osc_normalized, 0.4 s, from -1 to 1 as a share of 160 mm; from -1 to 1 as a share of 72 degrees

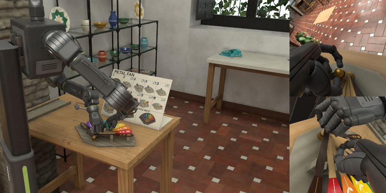R 343 -135 885, -1 1 -100, -56 83 1, 0, tips 27 66 79, 24 92 102, 4 34 54, -8 31 49, -19 32 45. L 249 -110 889, 0 0 -100, 19 98 0, 5, tips 6 -26 91, 23 -49 92, 5 -38 62, -9 -35 55, -18 -33 49. Base. Camera -358 -1390 1639, 55 76 -36, 81 -58 2

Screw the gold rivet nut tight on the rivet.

[0.000, 0.000, 0.000, 0.000, 0.000, 0.000, 1.00, 0.000, 0.000, 0.000, 0.000, 0.000, 0.000, 0.000, 0.000, 0.000, 0.000, 0.000, 0.000, 0.000, 0.000, 0.000, 0.000, 0.000, 0.000, 0.000, 0.000, 0.000, 0.75, 0.065, 0.016, 0.000, -0.060, -0.025, 0.001, 0.000, 0.000, 0.000, 0.000, 0.000, 0.000, 0.000, 0.000, 0.000, 0.000, 0.000, 0.000]
